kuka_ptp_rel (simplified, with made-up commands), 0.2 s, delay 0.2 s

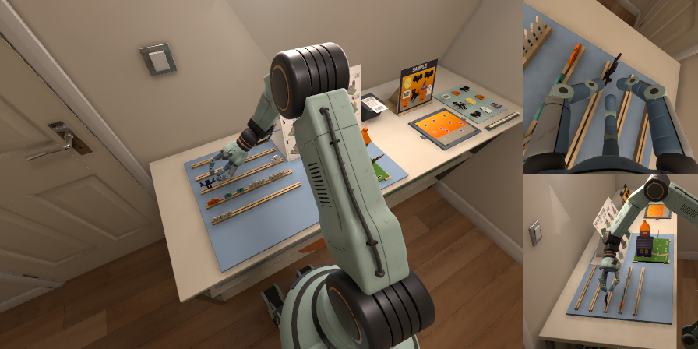R joints 6 42 97 61 60 -51, 502 131 88, 0 75 -66, 100 0 0, 21, tips 0 -19 146, 16 9 147, -15 9 146. Torso joints 271. Base. Camera 37 178 709, 51 -26 -82, -45 -89 0

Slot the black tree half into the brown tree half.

PTP_REL {A1 -0.73, A2 0.55, A3 0.26, A4 0.82, A5 -0.82, A6 -0.54}
GRIP(13.9)
SET_thumb({thumb_x 0.0, thumb_y 3.8, thumb_z 0.1})
SET_index({index_x -4.1, index_y -3.2, index_z -0.1})
SET_middle({middle_x 3.4, middle_y -2.1, middle_z 0.5})
